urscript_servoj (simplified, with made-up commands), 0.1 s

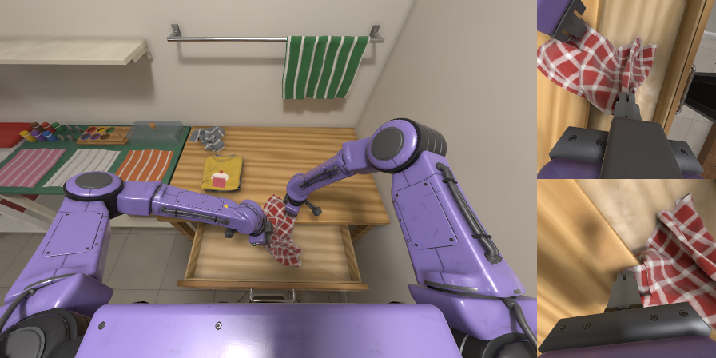R joints 106 1 24 91 -48 -32 5, 465 -105 814, 0 0 -100, -88 47 0, 3. L joints 79 31 67 118 -99 -66 23, 344 9 870, 4 -25 -97, -100 -1 -4, 2. Torso joints 841. Base. Head 0 54. Camera 123 0 1547, 58 0 -81, 0 -100 0
right: servoj([1.8501, 0.0140, 0.4120, 1.5884, -0.8328, -0.5657, 0.0911])
right: rq_move(248)
left: servoj([1.3861, 0.5416, 1.1668, 2.0670, -1.7265, -1.1439, 0.4019])
left: rq_move(249)
set_torso([0.841])
set_base([0.000, 0.000, 0.0000])
set_head([0.0006, 0.9512])

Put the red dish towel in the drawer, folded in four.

right: servoj([1.8496, 0.0078, 0.4101, 1.5915, -0.8353, -0.5599, 0.0963])
right: rq_move(249)
left: servoj([1.3864, 0.5417, 1.1670, 2.0666, -1.7255, -1.1438, 0.4005])
set_base([0.000, 0.000, 0.0002])
set_head([0.0030, 0.9502])
